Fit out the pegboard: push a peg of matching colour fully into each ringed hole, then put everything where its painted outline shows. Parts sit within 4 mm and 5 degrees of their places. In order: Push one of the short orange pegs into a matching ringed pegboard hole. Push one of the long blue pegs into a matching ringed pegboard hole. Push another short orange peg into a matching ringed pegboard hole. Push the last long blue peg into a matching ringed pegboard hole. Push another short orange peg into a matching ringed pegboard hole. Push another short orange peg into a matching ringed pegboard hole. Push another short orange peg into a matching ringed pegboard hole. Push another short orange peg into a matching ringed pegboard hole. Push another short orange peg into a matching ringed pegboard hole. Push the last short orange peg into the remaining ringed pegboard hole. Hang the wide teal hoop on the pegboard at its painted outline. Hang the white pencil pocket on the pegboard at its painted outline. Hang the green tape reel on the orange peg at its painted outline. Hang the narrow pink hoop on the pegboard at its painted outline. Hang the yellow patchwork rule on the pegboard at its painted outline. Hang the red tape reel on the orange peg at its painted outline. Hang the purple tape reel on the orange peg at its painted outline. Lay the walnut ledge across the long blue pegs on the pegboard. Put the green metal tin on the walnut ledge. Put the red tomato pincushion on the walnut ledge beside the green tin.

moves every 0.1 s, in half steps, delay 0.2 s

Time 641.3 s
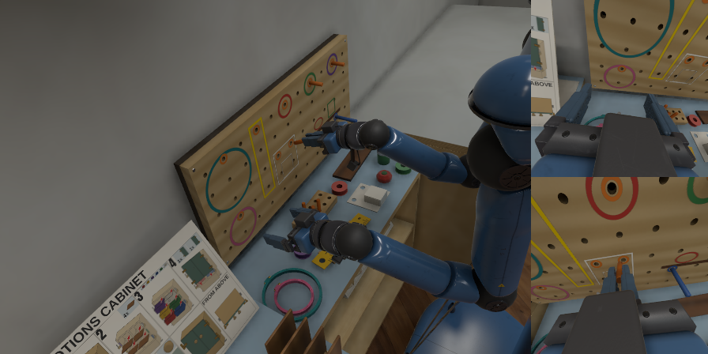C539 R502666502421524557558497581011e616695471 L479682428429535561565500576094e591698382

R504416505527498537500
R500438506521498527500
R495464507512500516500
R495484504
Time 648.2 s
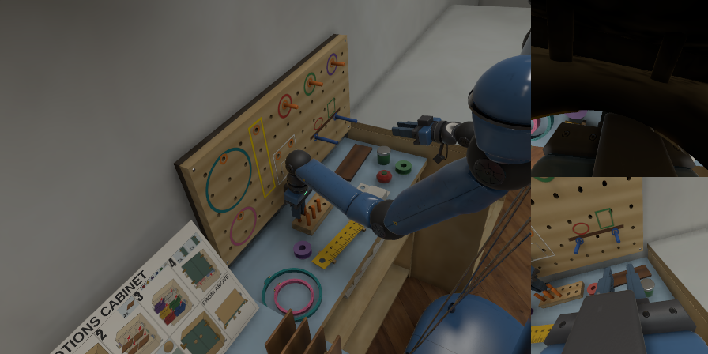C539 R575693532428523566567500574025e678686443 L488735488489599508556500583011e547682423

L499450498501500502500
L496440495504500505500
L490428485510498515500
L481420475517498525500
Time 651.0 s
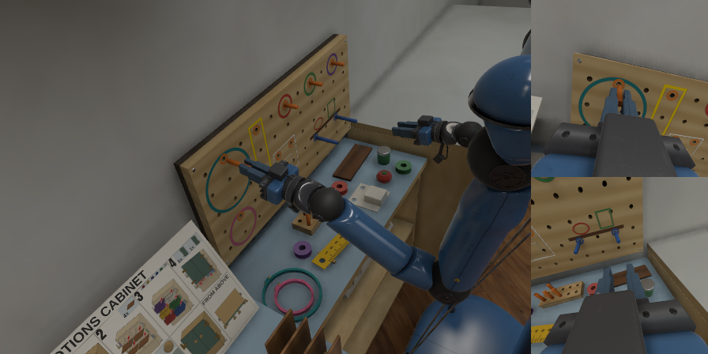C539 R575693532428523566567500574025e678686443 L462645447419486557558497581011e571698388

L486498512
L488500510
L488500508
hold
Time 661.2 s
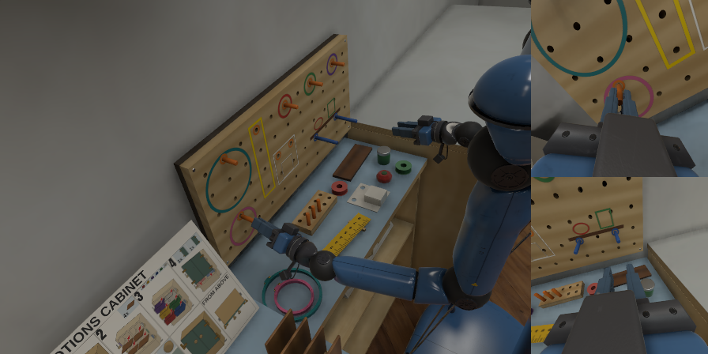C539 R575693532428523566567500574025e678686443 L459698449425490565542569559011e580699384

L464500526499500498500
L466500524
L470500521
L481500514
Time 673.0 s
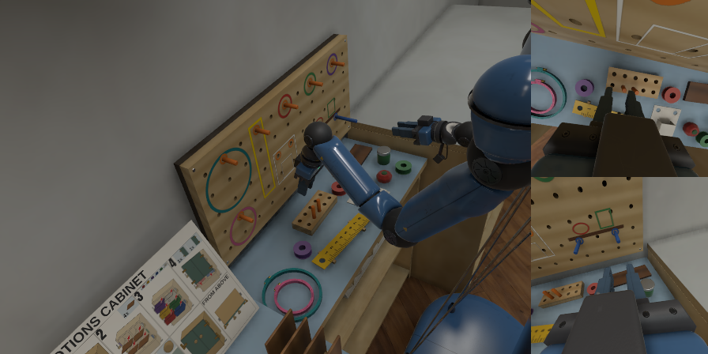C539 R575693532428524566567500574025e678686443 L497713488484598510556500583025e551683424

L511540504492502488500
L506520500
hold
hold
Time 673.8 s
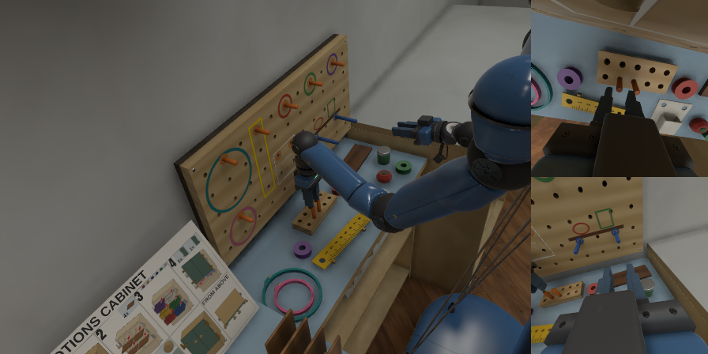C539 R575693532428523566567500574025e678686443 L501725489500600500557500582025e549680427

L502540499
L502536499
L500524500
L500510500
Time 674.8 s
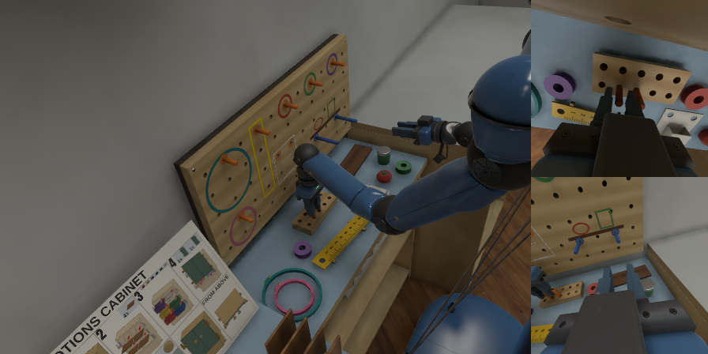C539 R575693532428523566567500574025e678686443 L501736490500600500557500582025e549681426

hold
hold
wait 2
L500482500
L500462500
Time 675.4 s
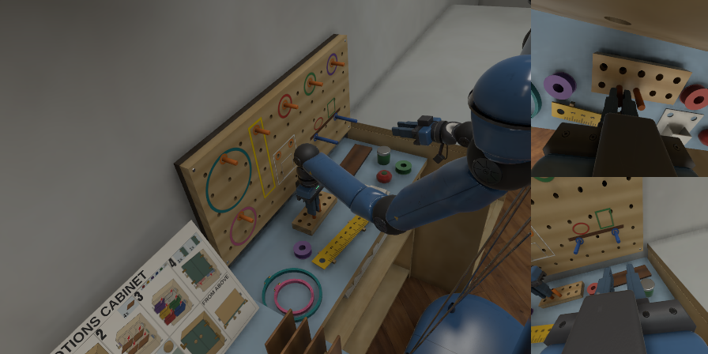C539 R575693532428523566567500574025e678686443 L501736490500600500557500582011e549681426

L500448500501500502500
L499438498505500506500
L494428502513502521500
L492424507523502536500
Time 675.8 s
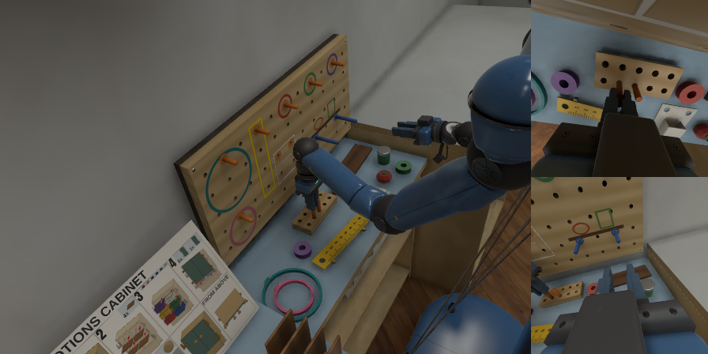C539 R575693532428523566567500574025e678686443 L500727490498600501557500582011e550682426

L489430509532502546500
L487436509537502552500
L485442507541502557500
L487446506543502558500
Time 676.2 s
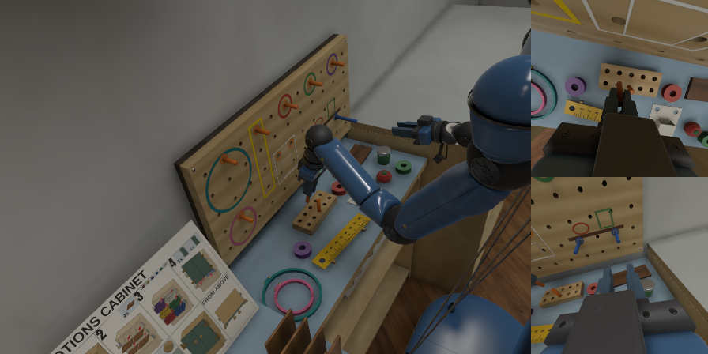C539 R575693532428523566567500574025e678686443 L498711491470593521558500582011e559689417

L487448503543500558500
L489446499544500557500
L490440495545500559500
L492438491543498558500
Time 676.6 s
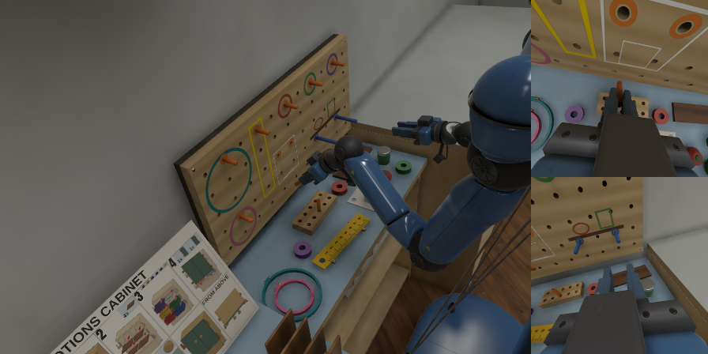C539 R575693532428523566567500574025e678686443 L495699492436562546558499581011e572697400

L494440490539498554500
L493446492534500545500
L493462498525500532500
L493478501514500519500
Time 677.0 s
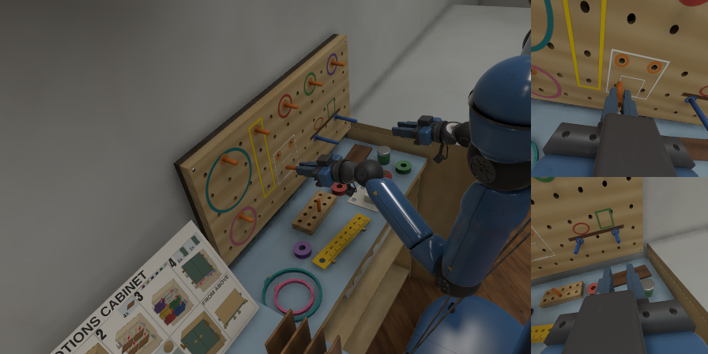C539 R575693532428523566567500574025e678686443 L494687490420520557558498582011e578698390

hold
L498498501
hold
hold
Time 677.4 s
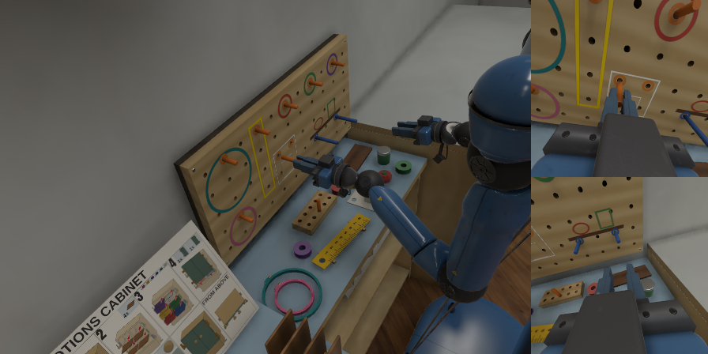C539 R575693532428523566567500574025e678686443 L492681490418500558558498582011e579699388

L491500508
L481500514
L475500517
L475500519
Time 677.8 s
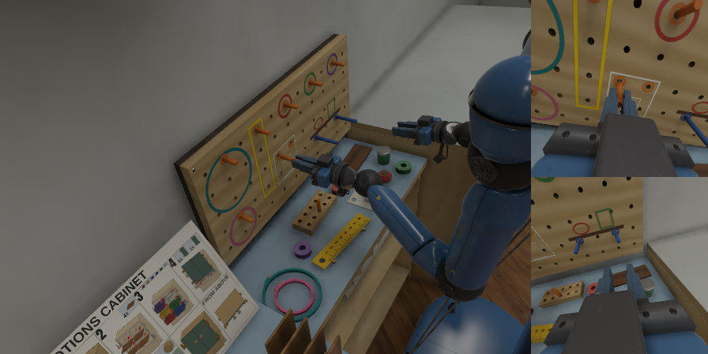C539 R575693532428523566567500574025e678686443 L491681491418500558558498582011e579699389

L470500521
L463500524
L463500527
L467500523
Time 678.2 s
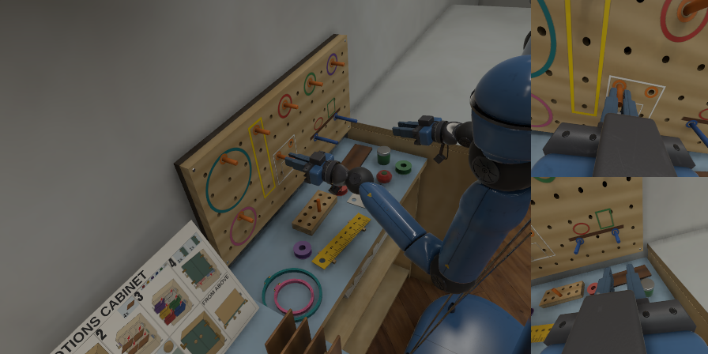C539 R575693532428523566567500574025e678686443 L485681495419500558558498581011e574698395

hold
L479500513
hold
hold
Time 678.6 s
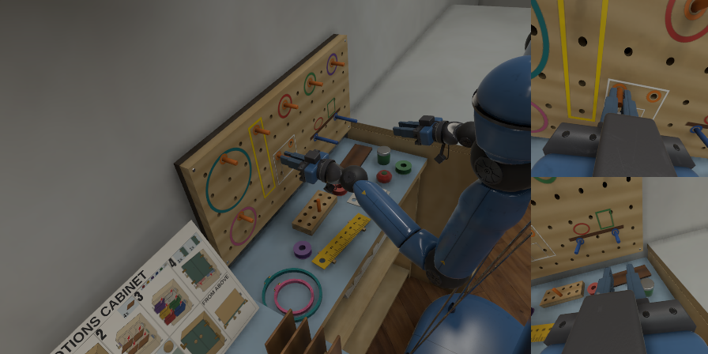C539 R576693532428523566567500574025e678686443 L483681496419500558558498581011e573697397

L490500506500500500514
L496500501
L498500501
L498500501
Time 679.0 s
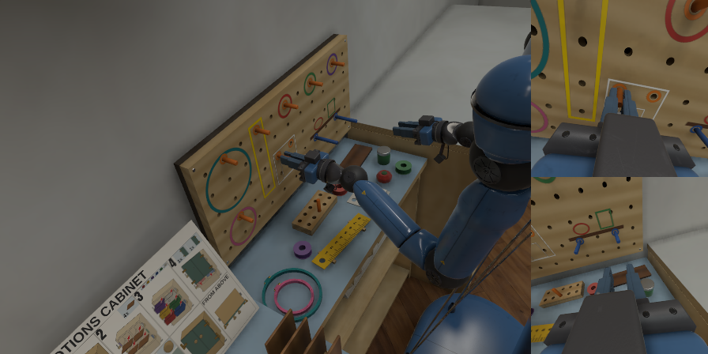C539 R575693532428523566567500574025e678686443 L483681496419500558558498581011e573697397

L512498492
L528498481
L542500472
L546504468497500497500
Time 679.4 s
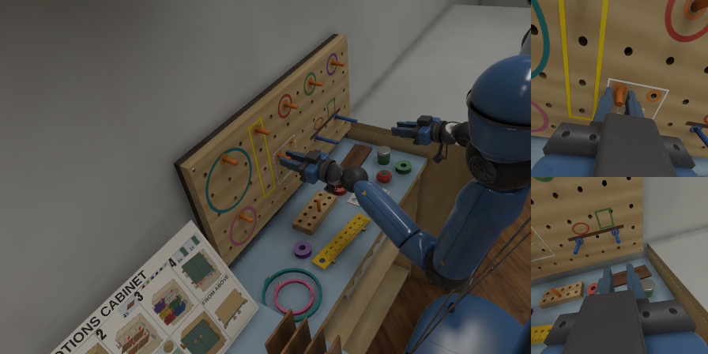C539 R575693533428524566567500574025e678686443 L484681496419500558558498581025e574698396

L543518476491498487500
L538532489482498476500
L530550501473498465500
L525562510468498457500
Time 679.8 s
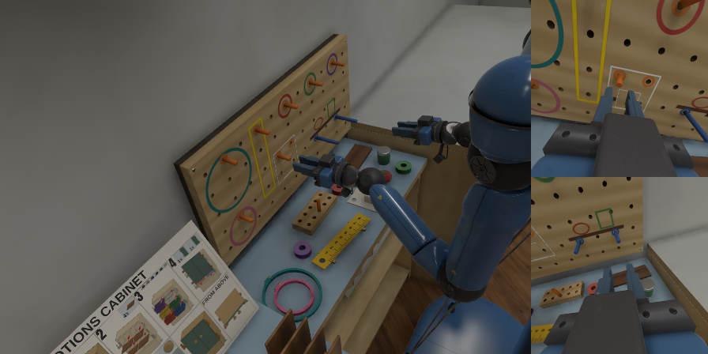C539 R575693532428523566567500574025e678686443 L495685489419513557557498582025e579699388

L519566516465498451500
L513564518464498449500
L510562518463498448500
L512560516464500446500
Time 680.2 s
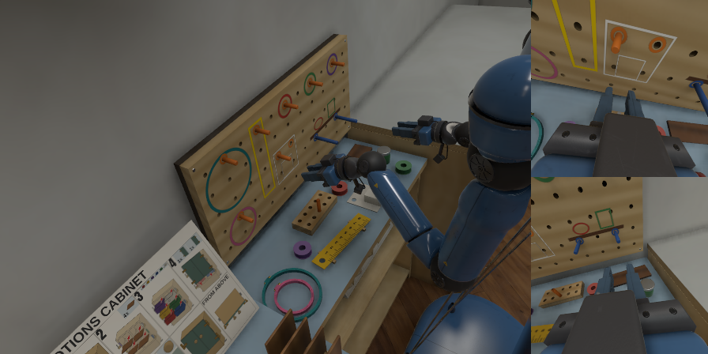C539 R575693532428523566567500574025e678686443 L499699493430554547555500583025e574697399

L510558515464500446500
L508556512464500446500
L511550509464500446500
L514546507465500448500
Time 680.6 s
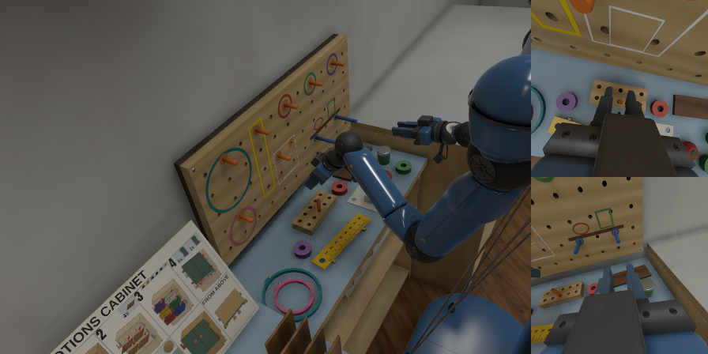C539 R575693532428523566567500574025e678686443 L501711496455584530555500583025e566693412

L514540504468500454500
L513534499474502461500
L510528496483502475500
L506522495491500487500
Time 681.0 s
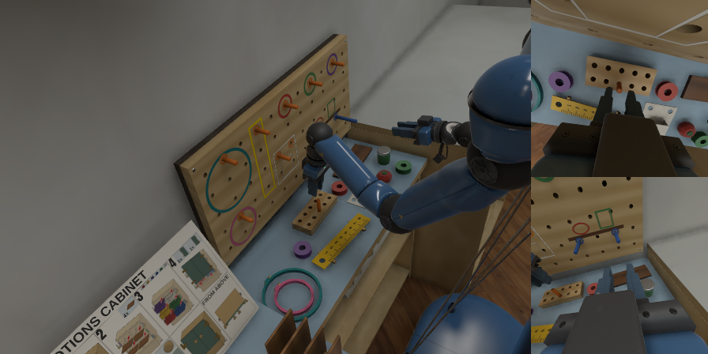C539 R575693532428524566567500574025e678686443 L505722497493600504556500583025e552680429

L503512497498500494500
hold
L500498500500500500500
hold
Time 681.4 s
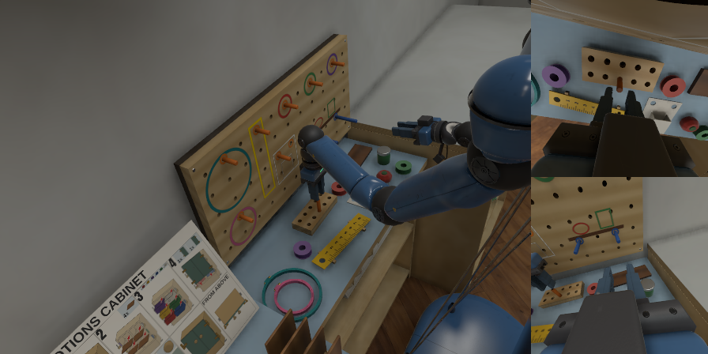C539 R575693532428523566567500574025e678686443 L505725497500600500556500583025e550678431

L500502500
L501512502
L503524500
L502534499
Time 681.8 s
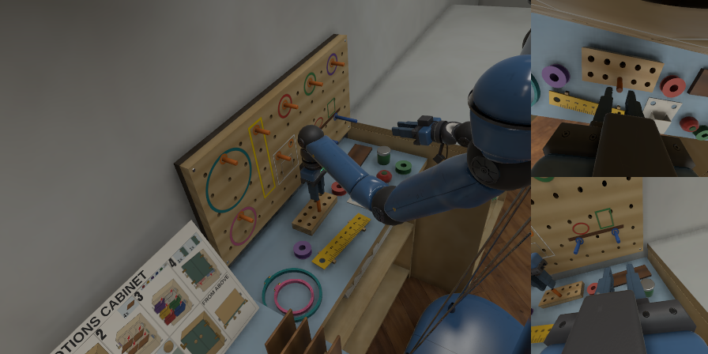C539 R575693532428523566567500574025e678686443 L505726497500600500556500583025e550678431

L500540500
L500536500
L500524500
L500512500
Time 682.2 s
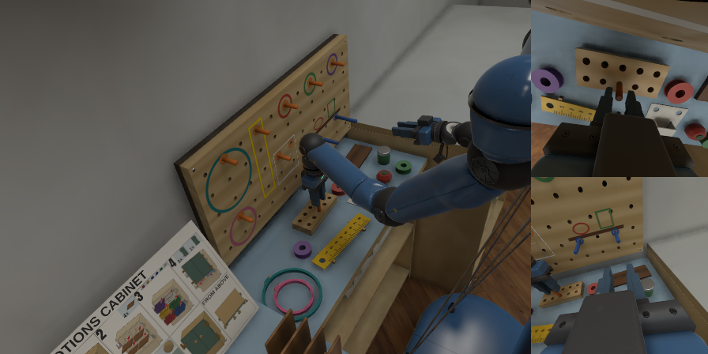C539 R575693532428523566567500574025e678686443 L506734497500600500556500583025e550679431

hold
hold
L500498500500500500475
hold
hold
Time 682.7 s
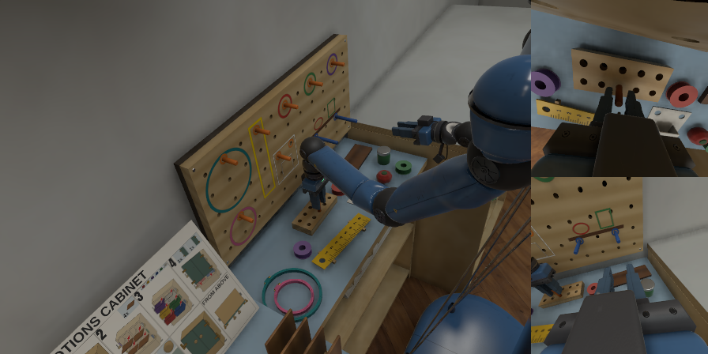C539 R575693532428523566567500574025e678686443 L506736497500600500556500583025e550679430

hold
hold
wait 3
L500484500
L500464500
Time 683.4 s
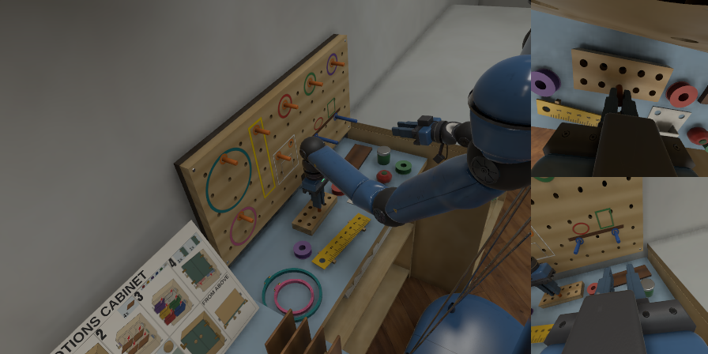C539 R575693532428523566567500574025e678686443 L506736497500600500556500583011e550679431

L500448500503500503500
L500438500504500507500
L498432504513500521500
L494430508523502536500
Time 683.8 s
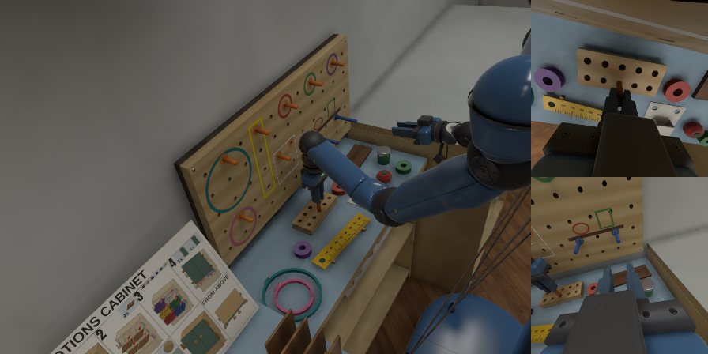C539 R575693532428523566567500574025e678686443 L505729497499600501556500583011e550679430

L492434512532502549500
L491440514537500555500
L491444514541500557500
L491444514541500557500
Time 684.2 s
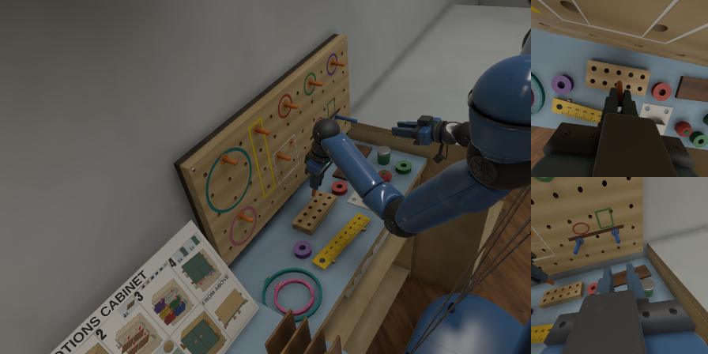C539 R575693532428523566567500574025e678686443 L504712499469593521557501582011e561688421

L492444512541500557500
L496442511543502558500
L499438508543502558500
L501434507543500558500
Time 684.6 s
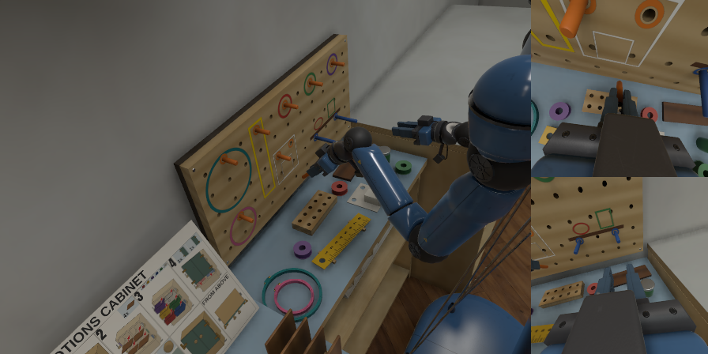C539 R575693532428523566567500574025e678686443 L502701501439567542557500582011e569694410

L504438507539500554500
L507446508534502545500
L504460507523502530500
L501476507513502518500
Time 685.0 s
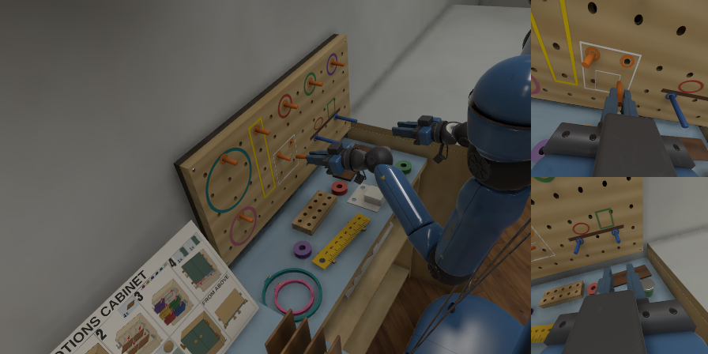C539 R575693532428523566567500574025e678686443 L503686503419515557557498582011e577698397

L498488504506500510500
L498496501
hold
hold
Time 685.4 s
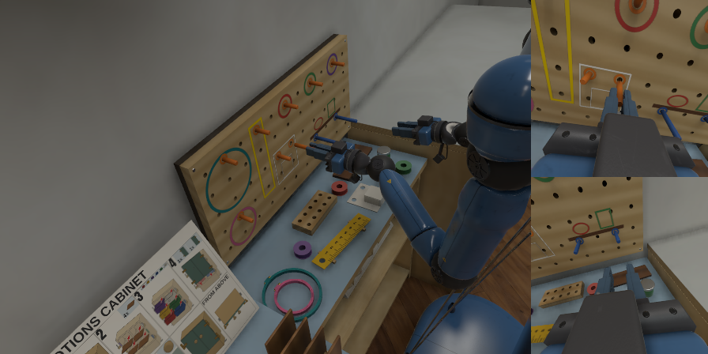C539 R575693532428523566567500574025e678686443 L503681504418500558558498582011e577698396

L491500508
L481500514
L475502517
L473502518
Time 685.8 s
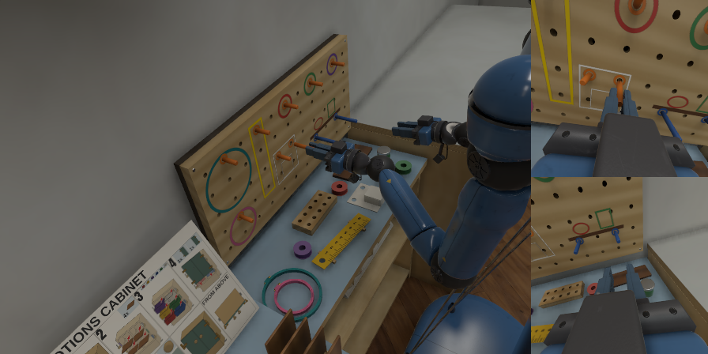C539 R575693532428523566567500574025e678686443 L501681505418500558558498582011e576697398

L469500522
L464498526
L464498526
L469500522
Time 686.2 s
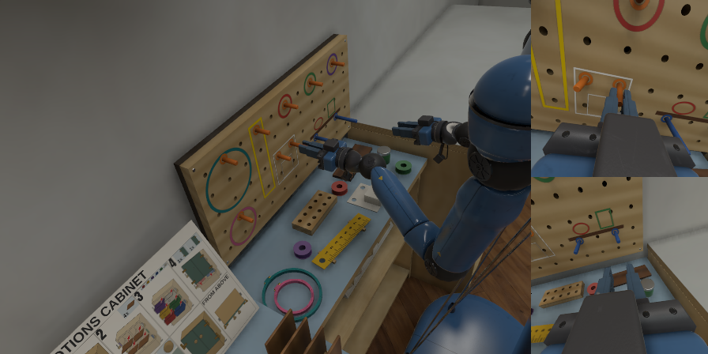C539 R575693532428523566567500574025e678686443 L496681509418500558558498582011e573696403

L478500514500500500500
hold
hold
hold
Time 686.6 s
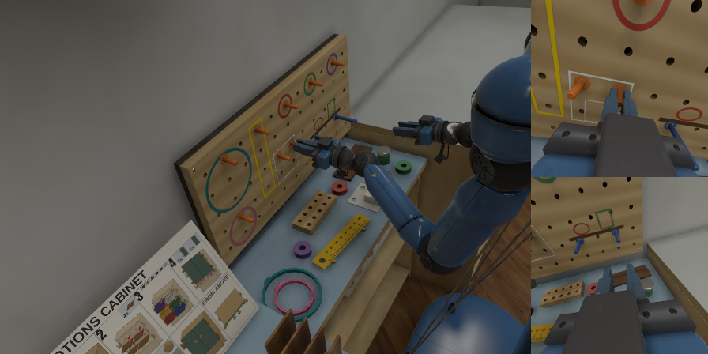C539 R576693532428523566567500574025e679686443 L493681511419500558558498581011e572696405

L490500506500500500514
L497500503
L498500501
L500500500
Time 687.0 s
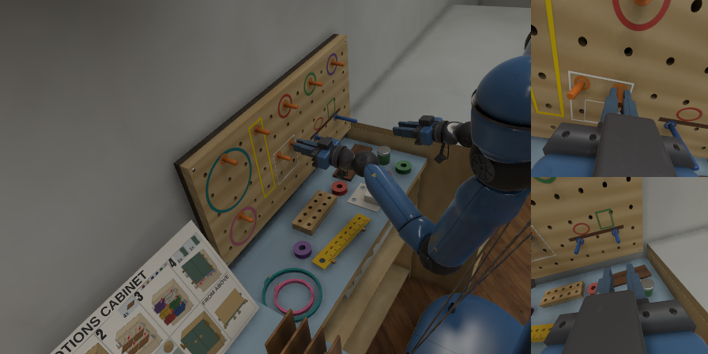C539 R575693532428523566567500574025e678686443 L493681511419500558558498581011e572696405

L510500494
L525500481500500500494
L539500469499500498500
L541506459499500496500
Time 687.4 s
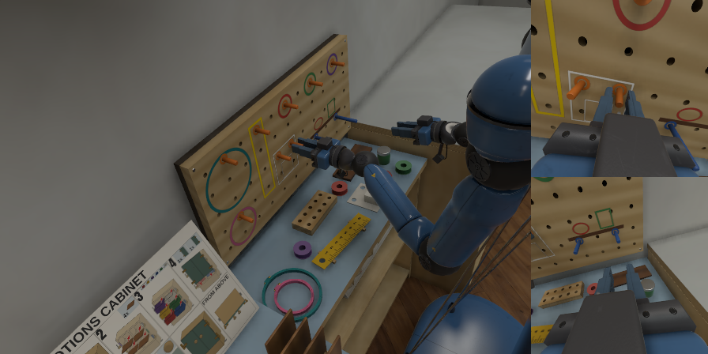C539 R575693533428524566567500574025e678686443 L495681510418500558558498582025e574696403

L531522444494498487500
L516538430485496476500
L500554423478494466500
L490566421476494460500
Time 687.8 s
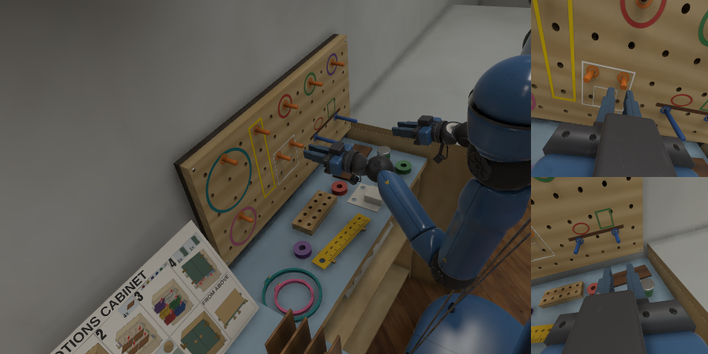C539 R575693532428523566567500574025e678686443 L502685499418509557557497582019e579698391

L484570424475496456500
L481570429473496454500
L479570433472496453500
L478568435472496453500
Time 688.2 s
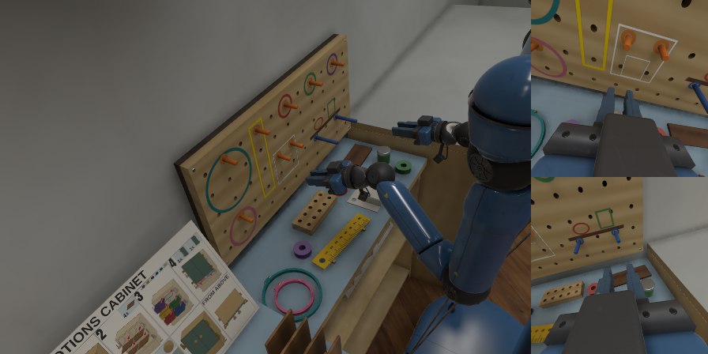C539 R575693532428523566567500574025e678686443 L500697484423539551553496584019e580699386

L478568435472496453500
L478568435472496453500
L478566435469496452500
L479564433469496452500
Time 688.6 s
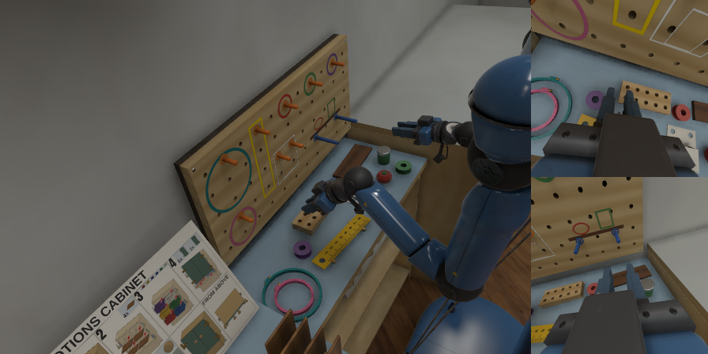C539 R575693532428523566567500574025e678686443 L496713469443573537549495587019e577698390

L481562429472496453500
L481560429472496455500
L483554435474498461500
L488546444480498467500
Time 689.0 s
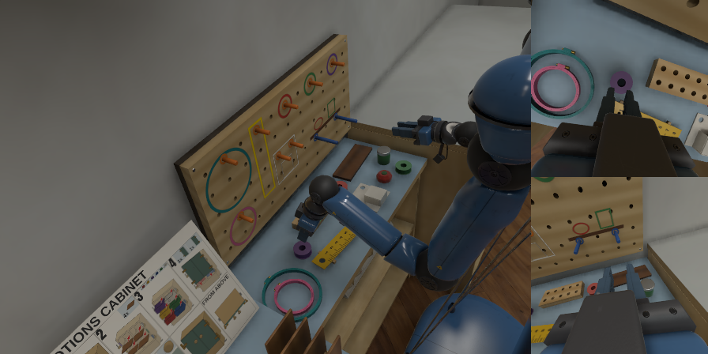C539 R575693532428523566567500574025e678686443 L491728453474595517546497589019e566697396

L493534461486498478500
L496524477492500488500
L499512490
L500502497
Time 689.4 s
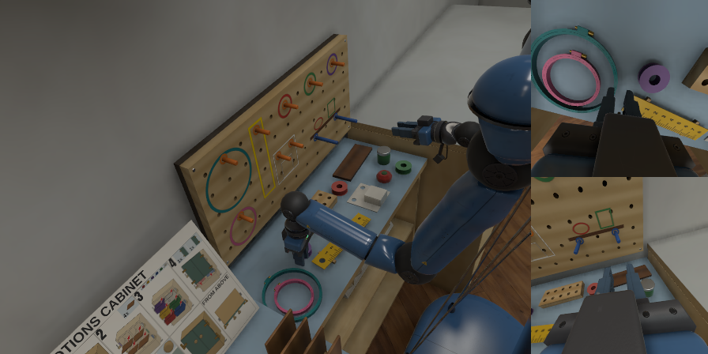C539 R575693532428524566567500574025e678686443 L488739441499600501544499590019e556694399

L500500500
hold
hold
L498510501
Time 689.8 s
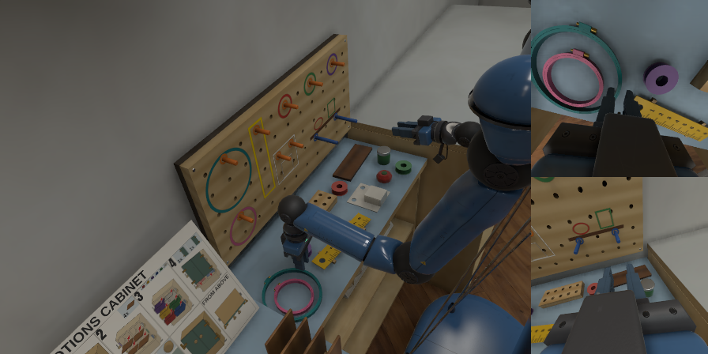C539 R575693532428523566567500574025e678686443 L488740440500600500544500590019e556694399

L498520501
L500530500
L500538500
L500532500
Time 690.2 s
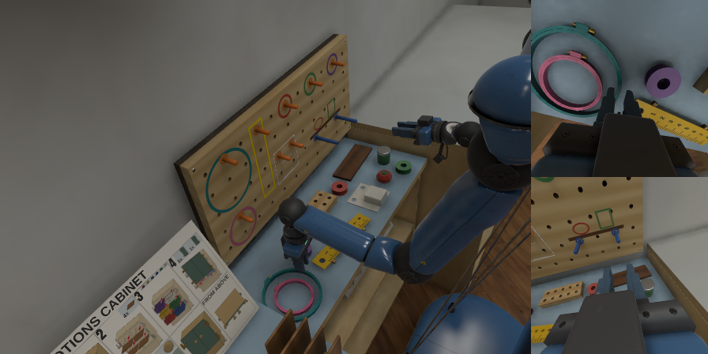C539 R575693532428523566567500574025e678686443 L488744440500600500544500590019e556694399

L500520500
L500510500
hold
hold
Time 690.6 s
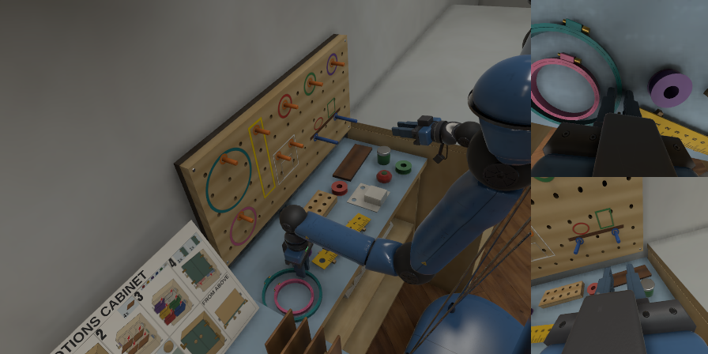C539 R575693532428523566567500574025e678686443 L488749440500600500544500590019e556694399

L500498500500498500481
hold
hold
hold
hold
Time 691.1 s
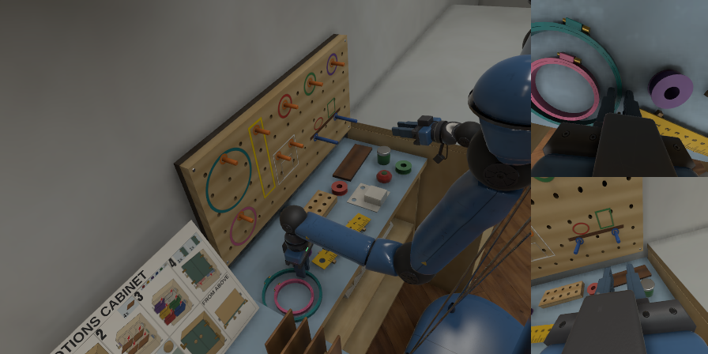C539 R575693532428523566567500574025e678686443 L488749440500600500544500590019e556694399

hold
hold
hold
L500484500
L500464500
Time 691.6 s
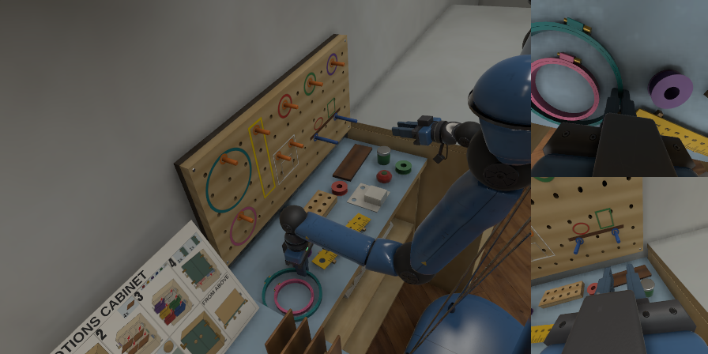C539 R575693532428523566567500574025e678686443 L488749440500600500544500590007e556694399

L501446504504502507500
L502432511507502515500
L500418518515502527500
L494404524524504537500
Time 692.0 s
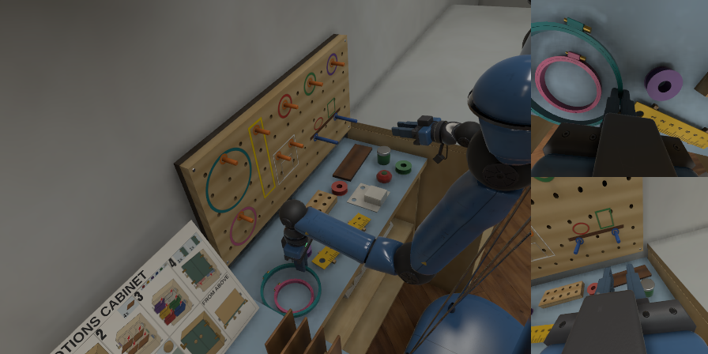C539 R575693532428524566567500574025e678686443 L488742441498600502544499590007e557694399

L490402525530504543500
L483402523532502546500
L477402522532502546500
L474402522535502546500
